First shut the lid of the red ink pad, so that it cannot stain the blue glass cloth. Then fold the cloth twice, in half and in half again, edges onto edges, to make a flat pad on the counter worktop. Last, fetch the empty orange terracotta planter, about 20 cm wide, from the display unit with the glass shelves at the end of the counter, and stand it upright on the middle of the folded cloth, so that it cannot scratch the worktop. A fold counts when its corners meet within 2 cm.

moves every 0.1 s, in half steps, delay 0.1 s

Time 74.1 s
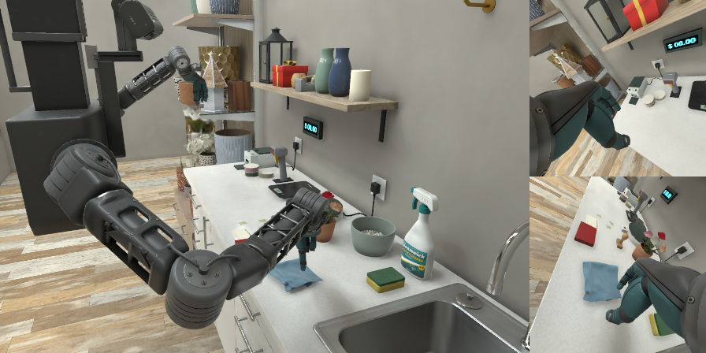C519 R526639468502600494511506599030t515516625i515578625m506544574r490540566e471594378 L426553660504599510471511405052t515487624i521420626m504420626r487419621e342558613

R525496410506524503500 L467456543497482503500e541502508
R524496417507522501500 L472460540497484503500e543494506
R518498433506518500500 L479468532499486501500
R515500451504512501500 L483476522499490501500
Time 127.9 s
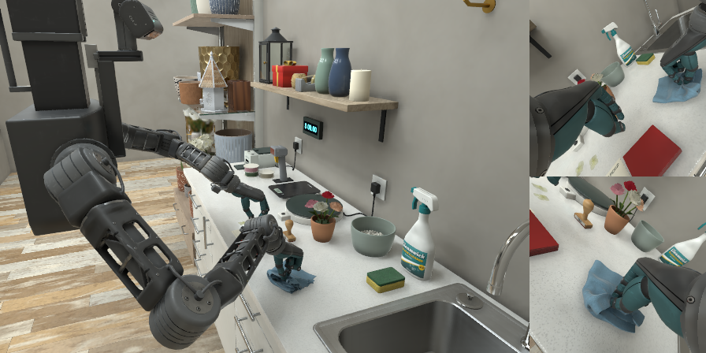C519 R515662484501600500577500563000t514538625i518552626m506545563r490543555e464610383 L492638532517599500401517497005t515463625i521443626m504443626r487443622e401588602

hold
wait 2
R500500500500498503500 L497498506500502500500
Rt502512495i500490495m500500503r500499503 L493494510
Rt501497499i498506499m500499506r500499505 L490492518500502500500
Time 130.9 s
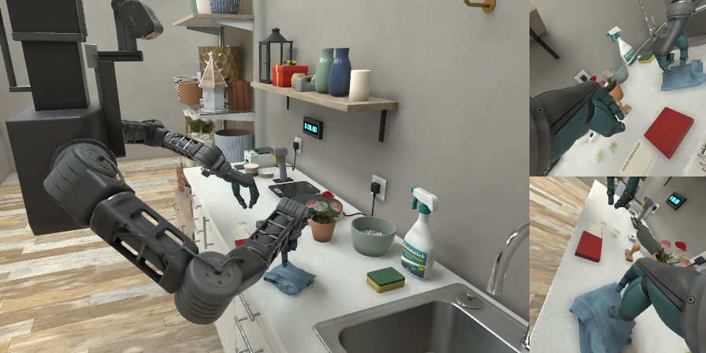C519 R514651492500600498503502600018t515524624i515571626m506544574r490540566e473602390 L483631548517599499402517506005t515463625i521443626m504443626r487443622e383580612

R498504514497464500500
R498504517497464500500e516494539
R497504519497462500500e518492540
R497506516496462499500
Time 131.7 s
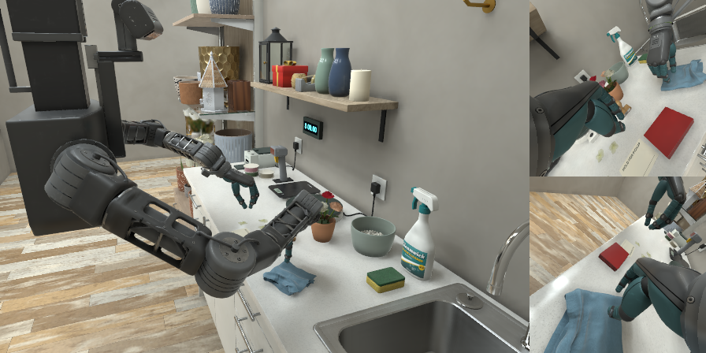C519 R513653499502600496450505586018t515524624i515571626m506544574r490540566e479601407 L483631548517599499402517506005t515463625i521443626m504443626r487443622e383580612

R498502509499480499500 L500500500
hold
hold
hold
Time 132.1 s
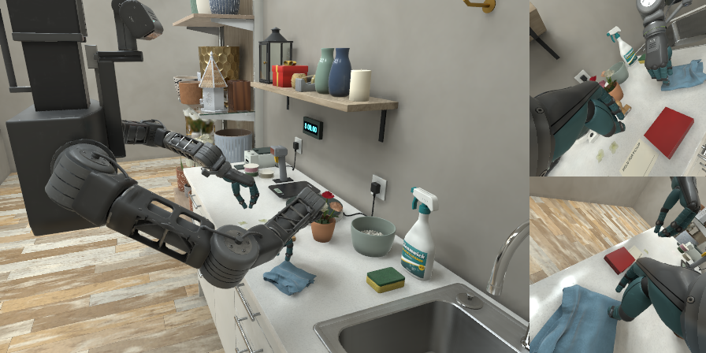C519 R512654501504600496437506578018t515524624i515571626m506544574r490540566e480600412 L483631548517599499402517506005t515463625i521443626m504443626r487443622e383580612

hold
R491508492499488501500
R481518483500478503500
R479524481501476501500
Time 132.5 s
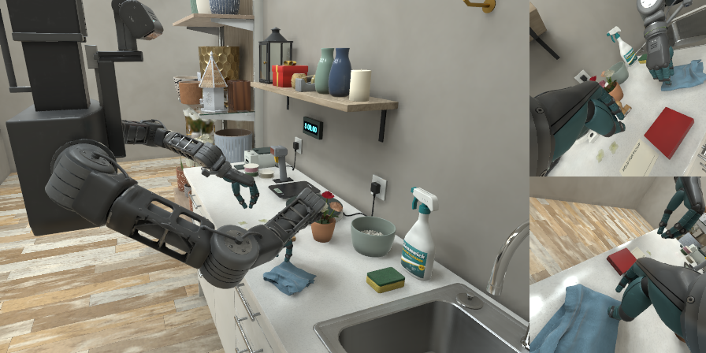C519 R511655500503600495433506574018t515524624i515571626m506544574r490540566e480600413 L483631548517598499402517506005t515463625i521443626m504443626r487443622e383580612

R484526485500480500500
R493526493
R497526500
R500524500
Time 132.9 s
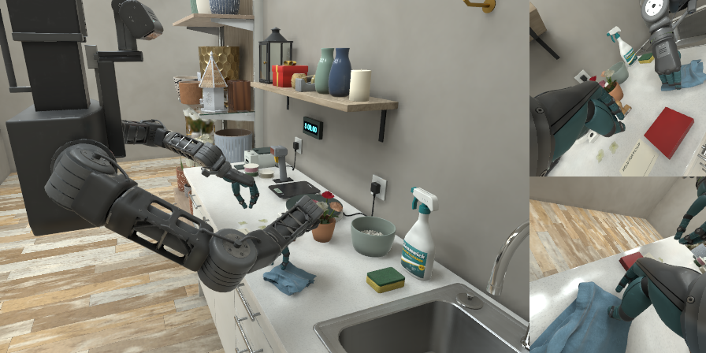C519 R508660497504600496425505566018t515524624i515571626m506544574r490540566e479602412 L483631548517599499402517506005t515463625i521443626m504443626r487443622e383580612

R500520500500500500500
R500514500
R500510500
Ri500499500
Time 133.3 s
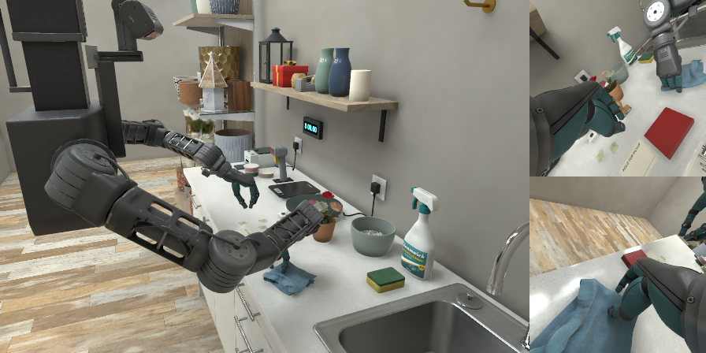C519 R508663498504600496425505566018t515524624i515570626m506544574r490540566e479603413 L483631548517598499402517506005t515463625i521443626m504443626r487443622e383580612

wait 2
Rt500504501i500494500
R499508499
R499506499t499504500i500494500
Rt499506500i500494500
Rt499506500i500494500
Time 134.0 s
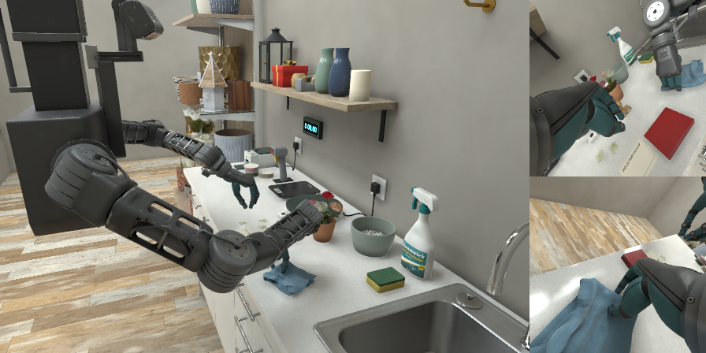C519 R509663497504600496425506566013t516526625i515565626m506544574r490540566e479603413 L483631548517598499402517506005t515463625i521443626m504443626r487443622e383580612

Ri501494500
Rt500508499i501493500
Rt500506499i501493500
R497506500t500503499i501493499
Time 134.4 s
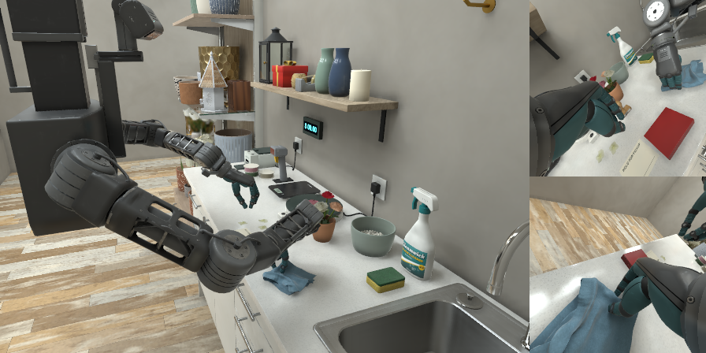C519 R509663497504600496425506566007t515529625i516559626m506544574r490540566e479603413 L483631548517598499402517506005t515463625i521443626m504443626r487443622e383580612

Ri501492498
Ri501493498
hold
hold
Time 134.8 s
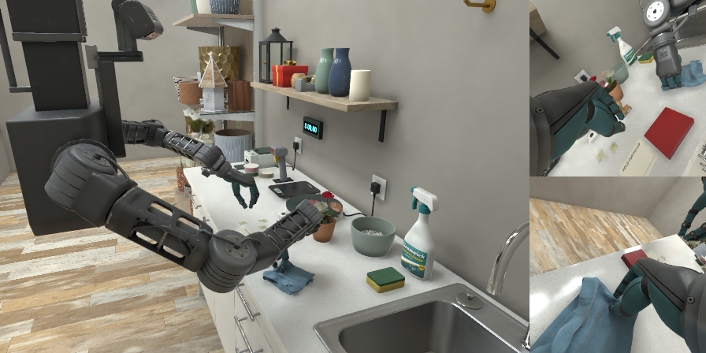C519 R509663497504600496425506566002t515530625i517550625m506544574r490540566e479603413 L483631548517598499402517506005t515463625i521443626m504443626r487443622e383580612

R497506500
hold
R497508500
Rt500508498i500497499m500500499r500500499
R496506499t501514496i502491496m500500497r500500497
Rt502520494i503485493
Rt502518494m500500497r500500497
R497506500m500500497r500500497
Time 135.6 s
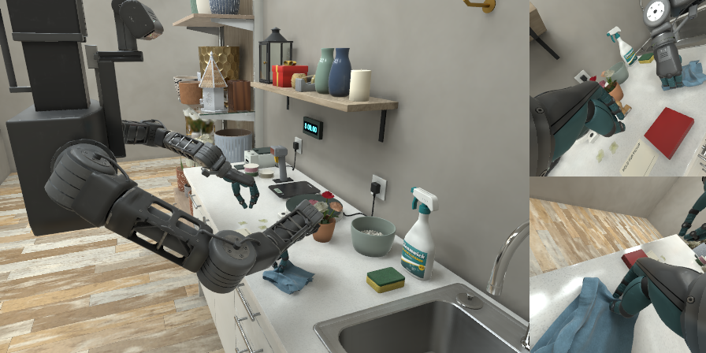C519 R509663497504600496425506566000t515532624i517549624m506544572r490540563e479603413 L483631548517598499402517506005t515463625i521443626m504443626r487443622e383580612

Rm500500497
Rm500500497r500500497
Rm500500497r500501497
Rm500500497
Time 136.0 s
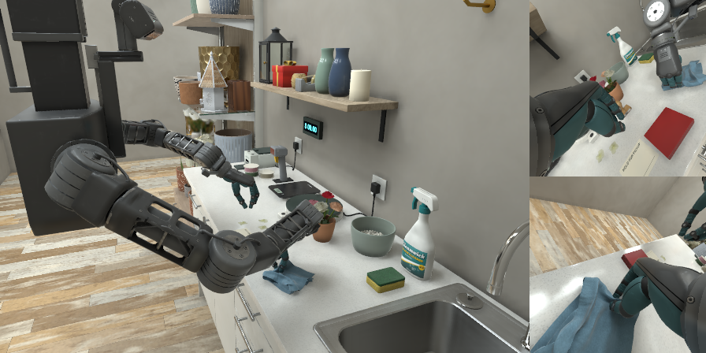C519 R509663497504600496425506566000t515532624i517549625m507544568r490540560e479603413 L483631548517598499402517506005t515463625i521443626m504443626r487443622e383580612

R499496499500502500500t502518495m500500497r500501498
R504476496501506501500m500500497r500501498
R511452491501512501500m500501498
R519430488500514500500m500501498r500501499
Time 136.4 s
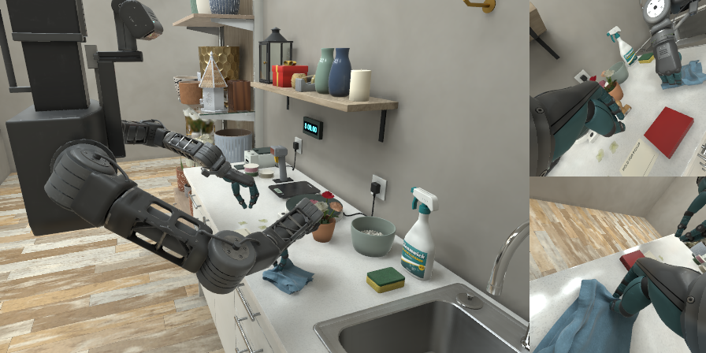C519 R509660497503600496427505569000t515533624i517549625m507544564r490542557e479603412 L483631548517599499402517506005t515463625i521443626m504443626r487443622e383580612

R519428488500518500500i503484493r500501499
R519436491500526500500
R518450492500530500500t502518494
R519458493500532500500
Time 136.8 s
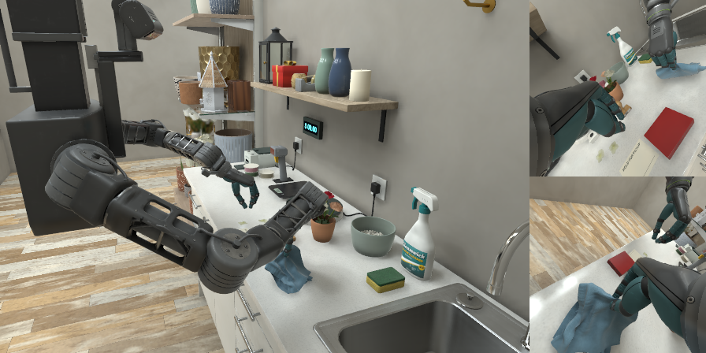C519 R513645494503600496439505579000t515533624i517550625m507545563r490543556e480599406 L483631548517598499402517506005t515463625i521443626m504443626r487443622e383580612

R519460493500534500500e503482476
R521460495500536500500e503480476
R521462495500534500500
R520464496500532500500
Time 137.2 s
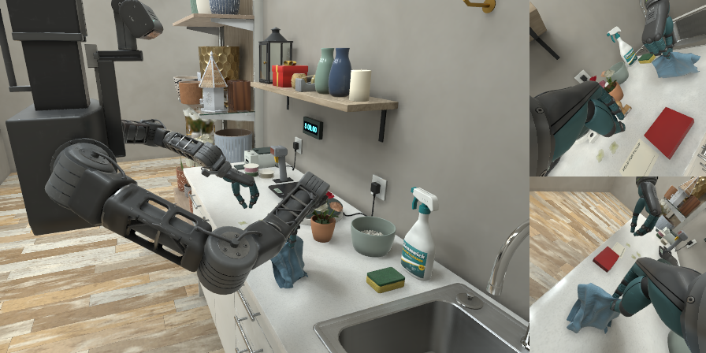C519 R517637493502600495461506592000t514533624i517550625m507545563r490543556e481595401 L483631548517598499402517506005t515463625i521443626m504443626r487443622e383580612

R515470495500528500500
R511476497499522499500
R508484497500514500500
hold
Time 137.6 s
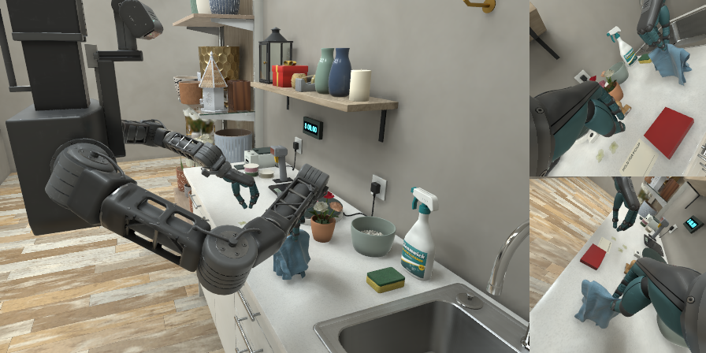C519 R520631492501600494479506598000t514533624i517549625m507545563r490543556e481593398 L483631548517599499402517506005t515463625i521443626m504443626r487443622e383580612

R501500501500500500500
hold
R500500500
hold
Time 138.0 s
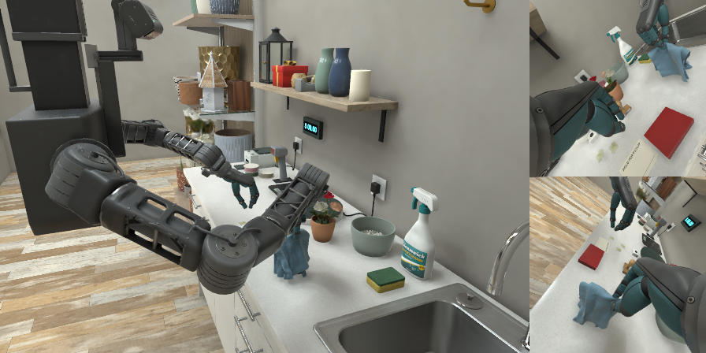C519 R521631492501600494480506598000t514533624i517549625m507545563r490543556e481593398 L483631548517599499402517506005t515463625i521443626m504443626r487443622e383580612

hold
hold
hold
hold
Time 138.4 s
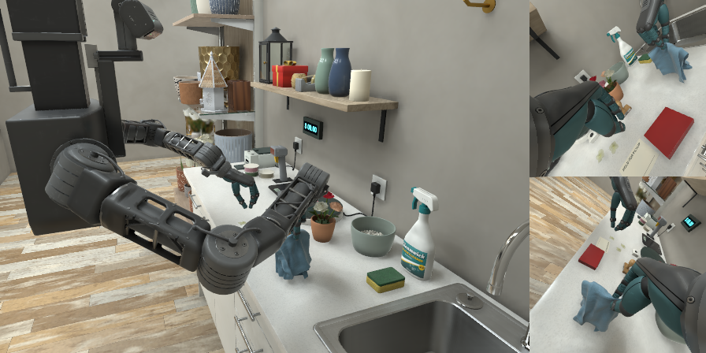C519 R521631492501600494480506598000t514533624i517549625m507545563r490543556e481593398 L483631548517599499402517506005t515463625i521443626m504443626r487443622e383580612

hold
hold
hold
hold
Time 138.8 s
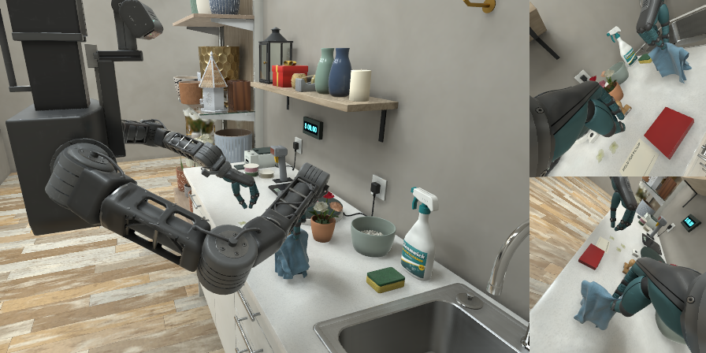C519 R521631492501600494480506598000t514533624i517549625m507545563r490543556e481593398 L483631548517599499402517506005t515463625i521443626m504443626r487443622e383580612

hold
hold
hold
hold
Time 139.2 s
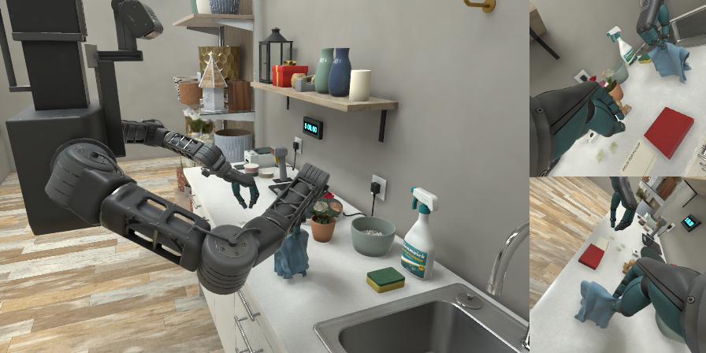C519 R521631492501600494480506598000t514533624i517549625m507545563r490543556e481593398 L483631548517599499402517506005t515463625i521443626m504443626r487443622e383580612

hold
hold
hold
hold
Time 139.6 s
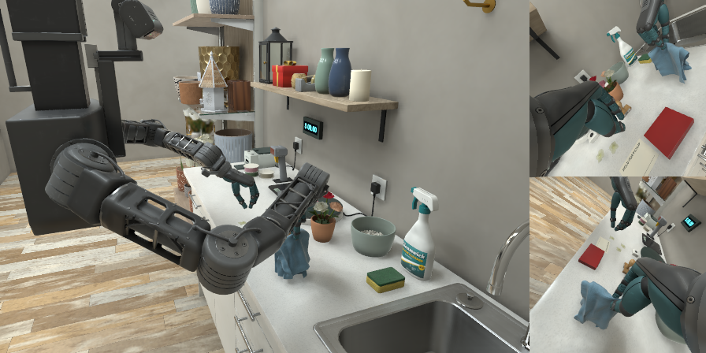C519 R521631492501600494480506598000t514533624i517549625m507545563r490543556e481593398 L483631548517599499402517506005t515463625i521443626m504443626r487443622e383580612

hold
hold
hold
hold
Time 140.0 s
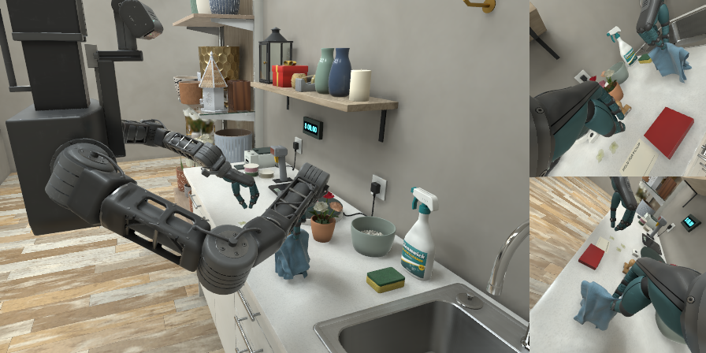C519 R521631492501600494480506598000t514533624i517549625m507545563r490543556e481593398 L483631548517599499402517506005t515463625i521443626m504443626r487443622e383580612

hold
hold
hold
hold
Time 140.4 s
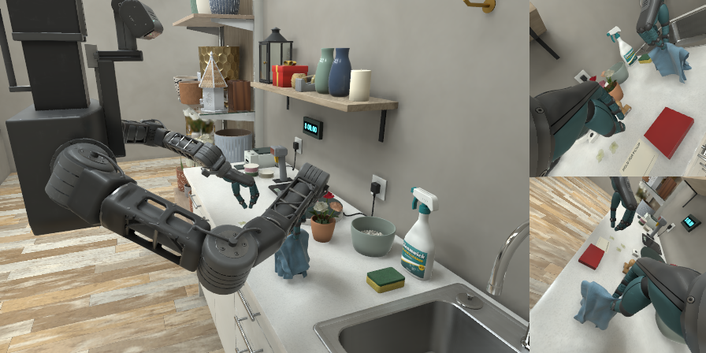C519 R521631492501600494480506598000t514533624i517549625m507545563r490543556e481593398 L483631548517599499402517506005t515463625i521443626m504443626r487443622e383580612

hold
hold
hold
hold
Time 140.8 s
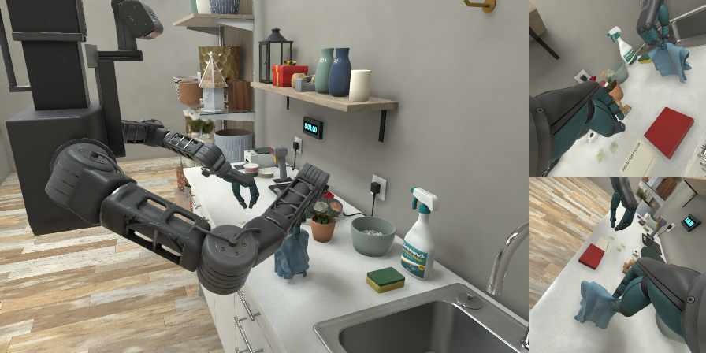C519 R521631492501600494480506598000t514533624i517549625m507545563r490543556e481593398 L483631548517599499402517506005t515463625i521443626m504443626r487443622e383580612

hold
hold
hold
R497488497500496500500 L514490494498506496500
R495474493500492500500 L529482486498514490500
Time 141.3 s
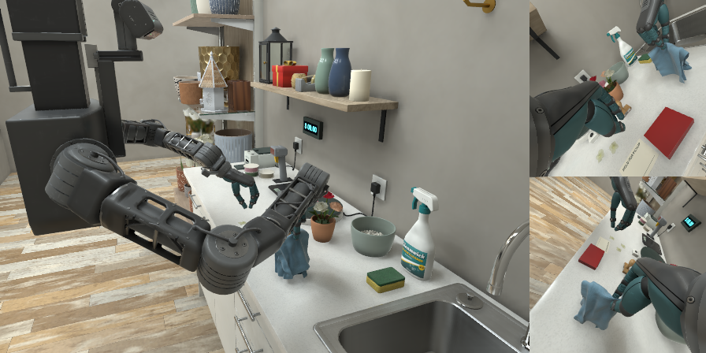C519 R521631492501600494480506598000t514533624i517549625m507545563r490543556e481593398 L483631548517599499402517506005t515463625i521443626m504443626r487443622e383580612

R495458488500488500500 L543472479498520485500
R492452485500484500500 L551468473496522483500e525492496
R489450485501484501500 L555466472495524482500
R491448486501484501500 L557464473495524482500
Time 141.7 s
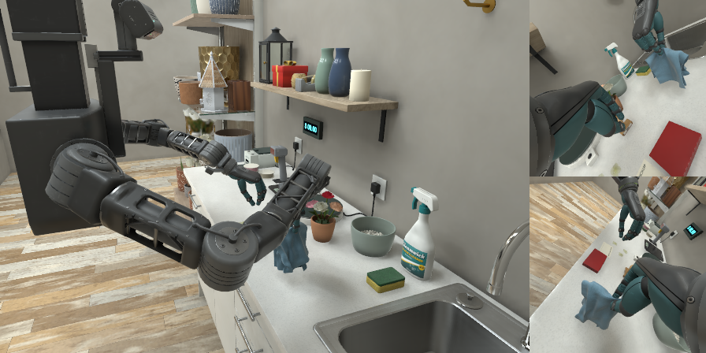C519 R519623490502600494472506596000t514533624i517550625m507545563r490543556e482590397 L491626544526596494405526518005t515463625i521443626m504443626r487443622e387579611

R491450483501484501500 L557468473495524482500
R491450483500482500500 L557472470495524482500
R489448485500482500500 L558480466495526485500
R488450486501484501500 L563484463495526488500
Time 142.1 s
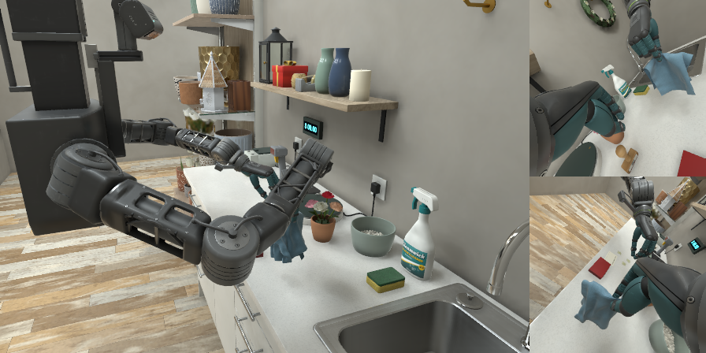C519 R517612487502600496460505592000t514533624i517550625m507545563r490543556e483586396 L504619537536592485414539533005t515463625i521443626m504443626r487443622e394578609

R489452485501484501500 L565492461495526490500
R489456485501486501500e507478498 L562496459495526490500
R489460488500486500500 L555498463497524492500
R490464491499488501500 L549500469497520494500e548494468
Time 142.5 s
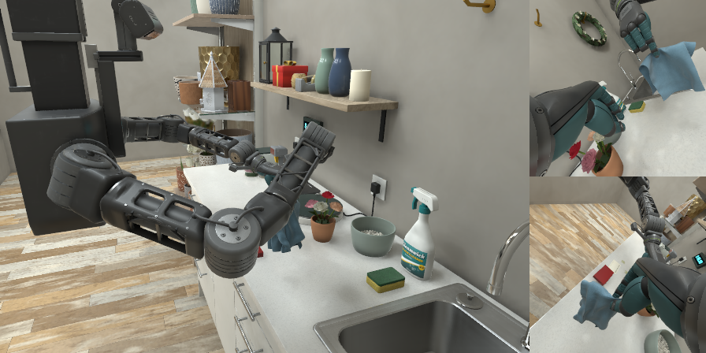C519 R515602484502600497449503586000t514533624i517550625m507545563r490543556e484583396 L517617528539588474426547548005t515463625i521443626m504443626r487443622e407573603

R490466493501488501500 L545500471497518494500e538544464
R488464489501488501500 L546506461495520493500
R487458485500486503500 L554506449495524493500
R485452487500484503500 L556508438494526495500
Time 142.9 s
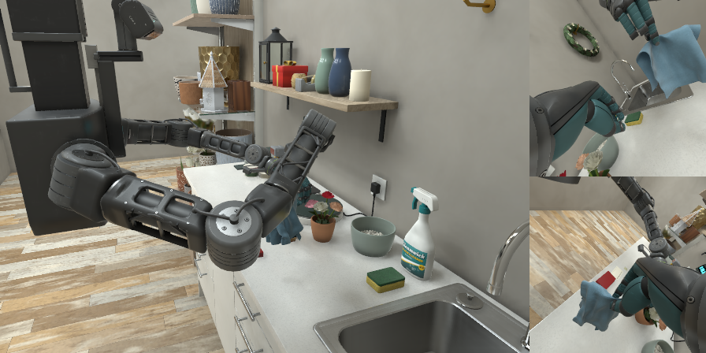C519 R512594482502600498442503581000t515533624i517550625m507545563r490543556e485579396 L527617521539586466436552557005t515463625i521443626m504443626r487443622e417579595

R485452487501482501500 L553512432496526496500
R484452485501482501500 L548516432498524496500
R484454485501484501500 L545514435498522496500
R488460489500486500500 L538512443497518497500
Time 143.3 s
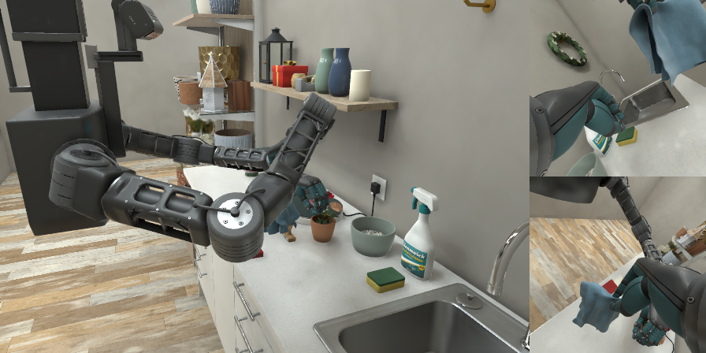C519 R509584479501600499432501573000t515533624i517550625m507545563r490543556e486576398 L538619506533583456449555566005t515463625i521443626m504443626r487443622e429591576

R491470492500490500500e504476501 L529508456497514497500
R493484496e503480497 L517506475500508497500
R497492497500498500500e501490499
Re500498500
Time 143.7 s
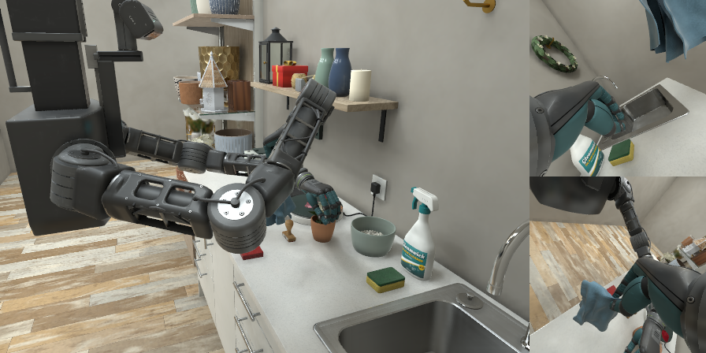C519 R507577477501600500427501568000t515534624i517550625m507545563r490543556e487572398 L545621496530582451458558570005t515463625i521443626m504443626r487443622e436591559

L500500503
R501502501
hold
hold
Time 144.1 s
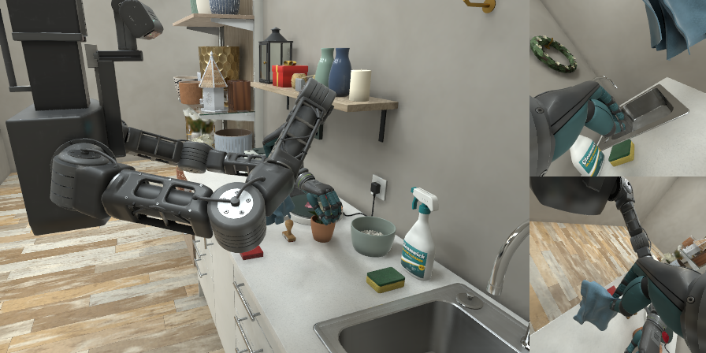C519 R507577477501600500426501568000t515534624i517550625m507545563r490543556e487572398 L545621496530582451458557570005t515463625i521443626m504443626r487443622e436590559

hold
hold
hold
hold
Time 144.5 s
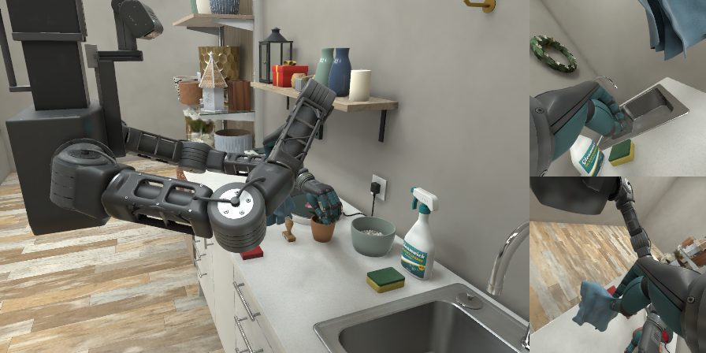C519 R507577477501600500426501568000t515534624i517550625m507545563r490543556e487572398 L545621496530582451458557570005t515463625i521443626m504443626r487443622e436591559

hold
hold
hold
hold
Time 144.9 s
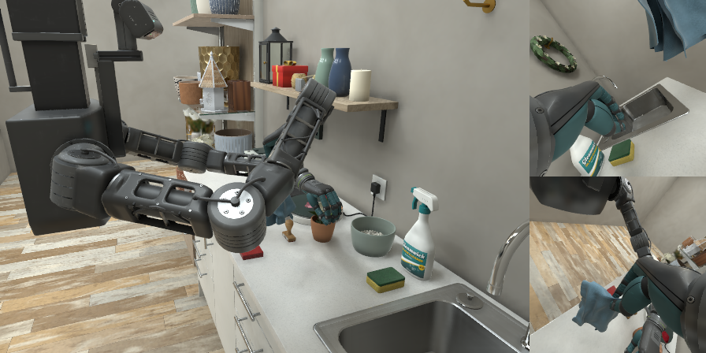C519 R507577477501600500426501568000t515534624i517550625m507545563r490543556e487572398 L545621496530582451458557570005t515463625i521443626m504443626r487443622e436591559

hold
hold
hold
hold
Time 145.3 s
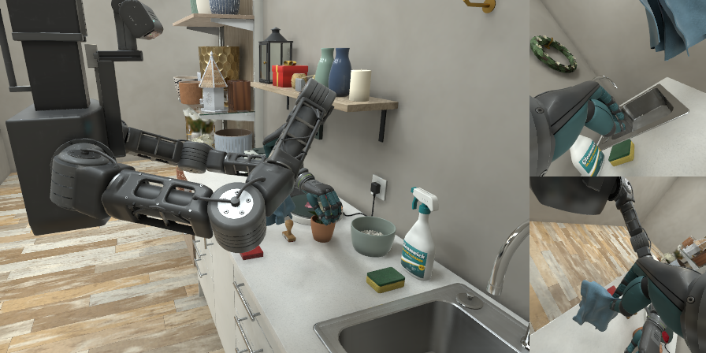C519 R507577477501600500426501568000t515534624i517550625m507545563r490543556e487572398 L545621496530582451458557570005t515463625i521443626m504443626r487443622e436590559

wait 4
R497506503496502504500 L501502496500502500500
R496514507490506508500e501490501 L503504494
R496522510485510511500e501486501 L504504490501504501500
R495526512482512511500e503488508 L505506488501506501500
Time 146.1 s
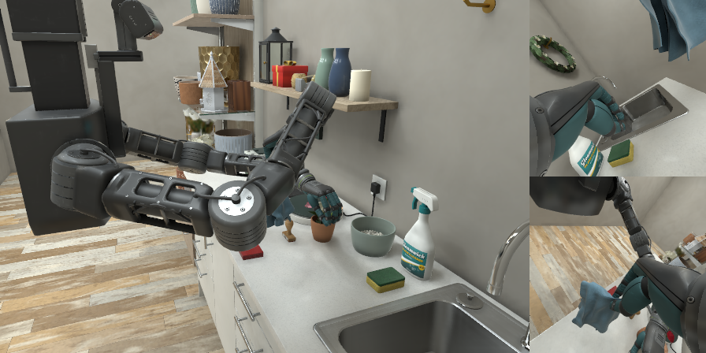C519 R506579478497600495428501570000t515534624i517550625m507545563r490543556e487571399 L545622495529582451458557571005t515463625i521443626m504443626r487443622e437590558

R494528513482512514500 L505506486501508501500
R494530513482514514500 L505508486501506501500e517480469
R493530510479514514500 L506506487501506501500
R495530512479512514500 L505506488501506501500
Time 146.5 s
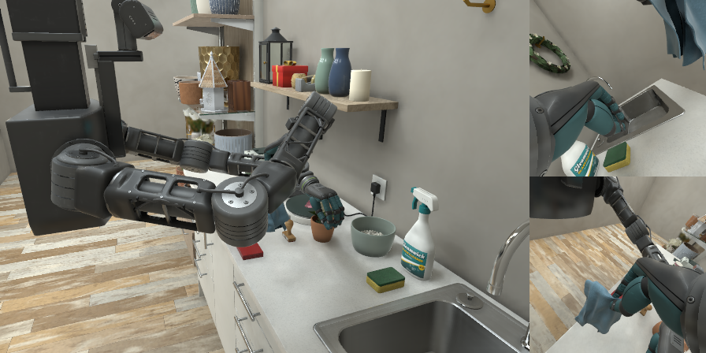C519 R505585480486597482435504576000t515533624i517550625m507545563r490543556e488570401 L546623492526583450461556573005t515463625i521443626m504443626r487443622e440587552

R494528513482512514500 L506506487501506501500
R493528510484512512500 L505508488501506501500
R496522507488508508500 L502504489503504500500
R497516506490506505500 L500504492503502500500e506478460
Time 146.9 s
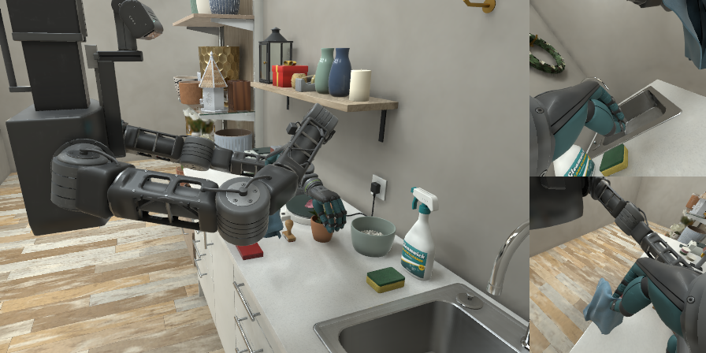C519 R503591482475592471441509580000t515534624i517550625m507545563r490543556e489572406 L547624490523583450464555575005t515463625i521443626m504443626r487443622e443582540

R499508504494504503500 L499504499e507484469
hold
hold
R499498501
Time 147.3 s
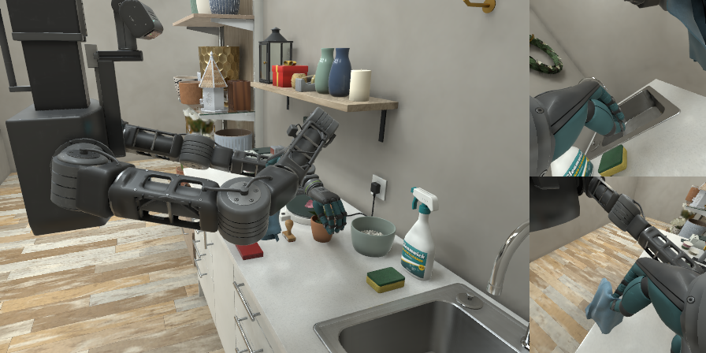C519 R503592482472591469443510581000t515534624i517550625m507545563r490543556e489572407 L547625489523584450465555576005t515463625i521443626m504443626r487443622e444579534

hold
hold
hold
R500498500
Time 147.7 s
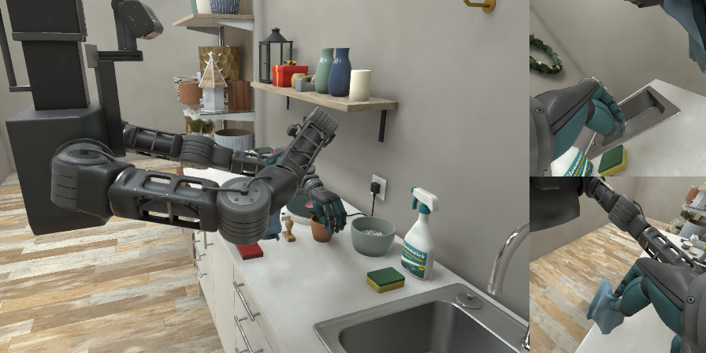C519 R503592482472591469443510581000t515534624i517550625m507545563r490543556e489572407 L547625489523584451465554576005t515463625i521443626m504443626r487443622e444579534

hold
hold
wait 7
L493504510497504500500e498498496
L490508520496506499500e497508516
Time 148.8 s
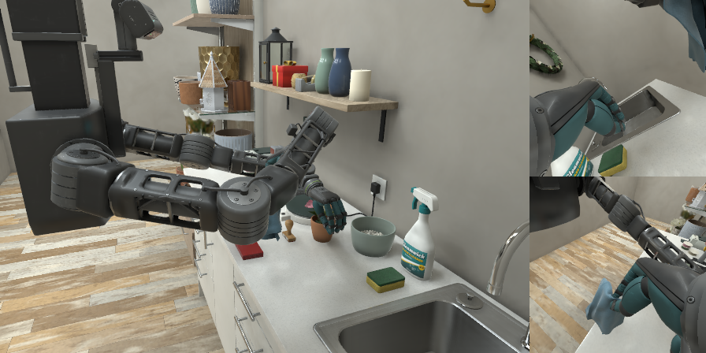C519 R503592482472591469443510581000t515534624i517550625m507545563r490543556e489572407 L547625489523584451465554576005t515463625i521443626m504443626r487443622e444579534

L486510525496506499500e485540564
L477510528497506497500e477552588
L472516528496506499500e477542571
L481508518494504497500e486518536
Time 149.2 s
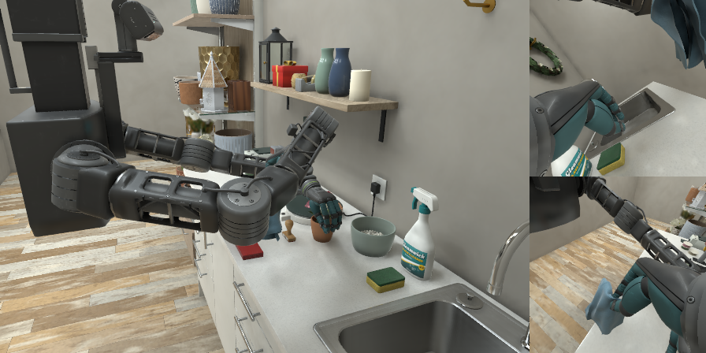C519 R503592482472591469443510581000t515534624i517550625m507545563r490543556e489573407 L543627494521582448469557576005t515463625i521443626m504443626r487443622e442585545

L493506507e495506512
hold
hold
hold
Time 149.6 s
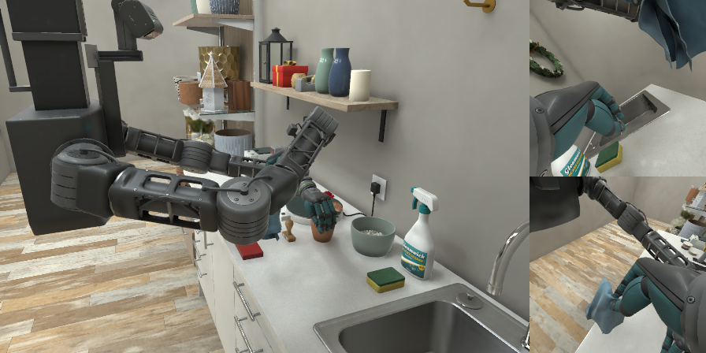C519 R503592482472591469443510581000t515534624i517550625m507545563r490543556e489572407 L541628496521581445471559575005t515463625i521443626m504443626r487443622e440587549

hold
hold
hold
hold
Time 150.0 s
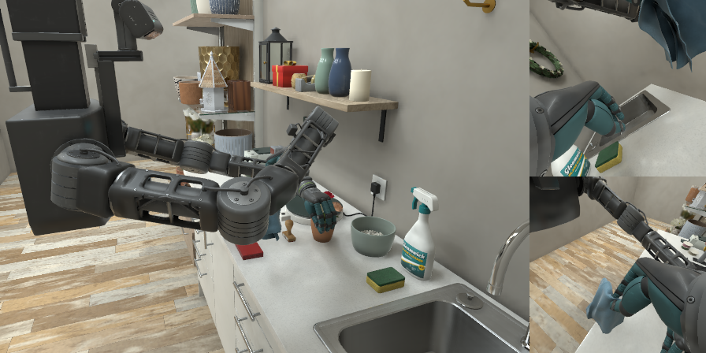C519 R503592482472591469443510581000t515534624i517550625m507545563r490543556e489572407 L541628496521581445471559575005t515463625i521443626m504443626r487443622e440587549

hold
hold
hold
hold
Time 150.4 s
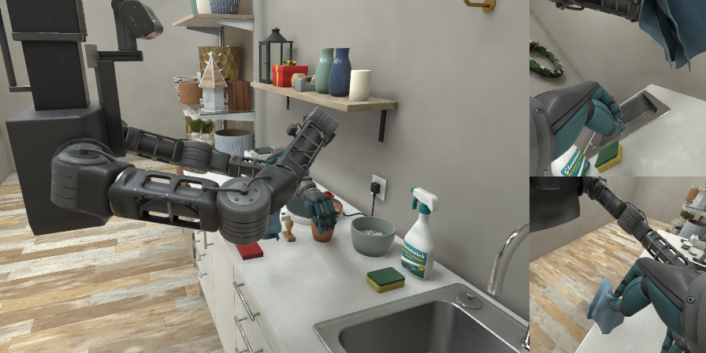C519 R503592482472591469443510581000t515534624i517550625m507545563r490543556e489572407 L541628496521581445471559575005t515463625i521443626m504443626r487443622e440587549

hold
hold
hold
hold
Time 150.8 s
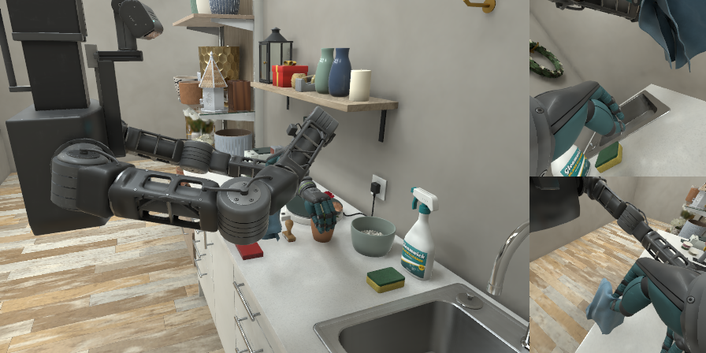C519 R503592482472591469443510581000t515534624i517550625m507545563r490543556e489572407 L541628496521581445471559575005t515463625i521443626m504443626r487443622e440587549

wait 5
R513512498503502497500 L488506513501494501500t500494500i500506500m500505500r500506500
R522524496507506495500 L473512527504488504500
R532538494511508491500 L455522543507482504500i500506500m500506500
R542548492514508488500 L446524548507478504500t501493498i499505498m500502499
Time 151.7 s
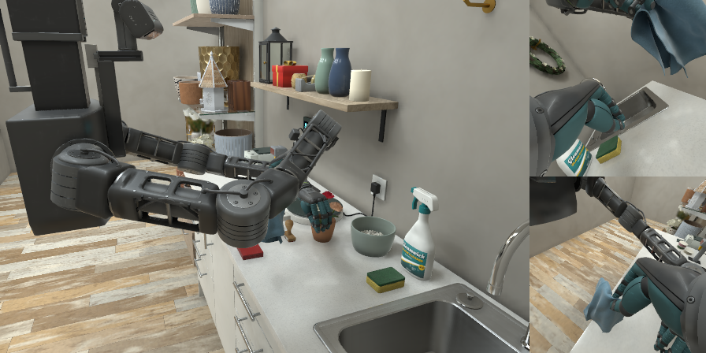C519 R506595482474593473445509583000t514534624i517550625m507545563r490543556e488573406 L537630500523583449465556575000t515459625i521447626m504447626r487448622e436592559

R548552492515510487500 L440532548507476504500t502484494i499510496m500504498
R548554492515512487500 L438536544509474505500t502487495i499508497m500503498e433500595
R549556490513512485500 L443546527507474504500t501493497i499505498m500501499
R549556490513510485500 L452554505501476501500t501497499i499504499
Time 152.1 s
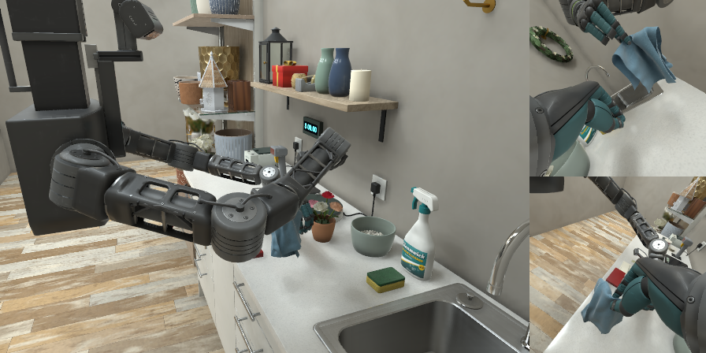C519 R516607480482597484453505588000t514534624i517550625m507545563r490543556e487578401 L525637511529587459449550570000t514456624i522448626m504449625r487449622e422596581

R546556491513510485500e489518476 L463554488499482501500i500503499
R545558489513512485500e490518478 L475544483500486500500m500501500
R543560488511512485500i503483493e489518476 L489524488
R543560488511512485500 L497508497500498500500
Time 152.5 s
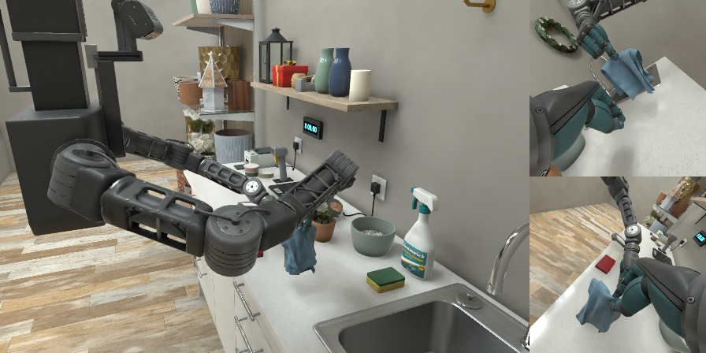C519 R526619478491599494460502592000t514534624i517550625m507545563r490543556e484582396 L518648509534587464441550563000t514457624i522448626m504449625r487449622e415596588

R539558481512510489500 L500500500
R537558468515508495500t503521493i504482492
R533550454518504500500
R528542445520500505500
